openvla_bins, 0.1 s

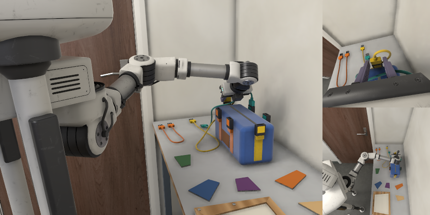R 280 -39 1141, -7 34 94, 99 -11 11, 38. Base. Camera 467, -6 -96 -28

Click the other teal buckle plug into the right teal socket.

128 126 126 128 128 128 101 128 128 128
